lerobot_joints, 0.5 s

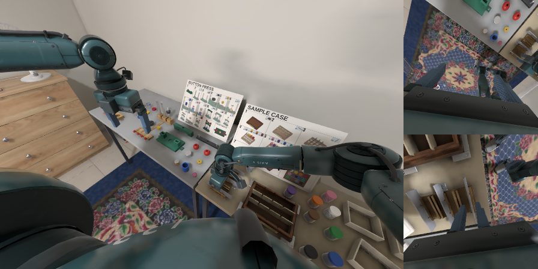R joints 77 7 -111 85 -102 68 13, 401 24 844, -1 0 -100, -94 34 0, 22. L joints -26 114 32 117 111 -83 38, 373 338 1128, 0 0 -100, 0 -100 0, 110. Torso joints 472. Base. Head 16 43. Camera 109 23 1406, 71 20 -68, 28 -96 0
{"right_j1.pos": 77.1, "right_j2.pos": 6.7, "right_j3.pos": -110.5, "right_j4.pos": 85.3, "right_j5.pos": -101.7, "right_j6.pos": 67.7, "right_j7.pos": 13.0, "right_grip.pos": 20, "left_j1.pos": -25.9, "left_j2.pos": 114.5, "left_j3.pos": 31.8, "left_j4.pos": 117.2, "left_j5.pos": 111.2, "left_j6.pos": -83.3, "left_j7.pos": 37.9, "left_grip.pos": 100, "t1.pos": 472.1, "forward.pos": 0.0, "left.pos": 0.0, "turn_left.pos": 0.0, "pan.pos": 16.1, "tilt.pos": 42.7}

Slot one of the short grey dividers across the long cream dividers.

{"right_j1.pos": 76.5, "right_j2.pos": 6.6, "right_j3.pos": -110.8, "right_j4.pos": 84.7, "right_j5.pos": -102.2, "right_j6.pos": 67.0, "right_j7.pos": 12.7, "right_grip.pos": 20, "left_j1.pos": -25.9, "left_j2.pos": 114.5, "left_j3.pos": 31.8, "left_j4.pos": 117.1, "left_j5.pos": 111.2, "left_j6.pos": -83.3, "left_j7.pos": 37.9, "left_grip.pos": 100, "t1.pos": 472.0, "forward.pos": 0.0, "left.pos": 0.0, "turn_left.pos": 0.0, "pan.pos": 16.1, "tilt.pos": 42.7}
